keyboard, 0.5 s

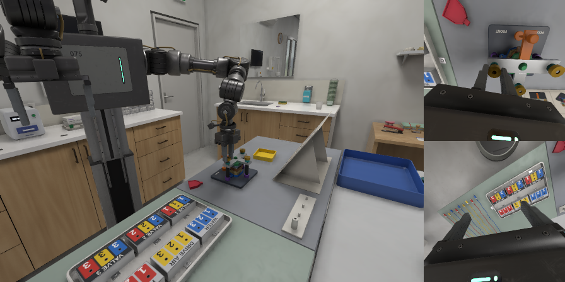R -342 78 423, 0 100 0, 80 0 60, 110. L 60 346 757, 0 100 0, 75 0 67, 26. Camera 465, -1 33 94, 100 3 0

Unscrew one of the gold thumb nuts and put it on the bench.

L> r9 e1 x26
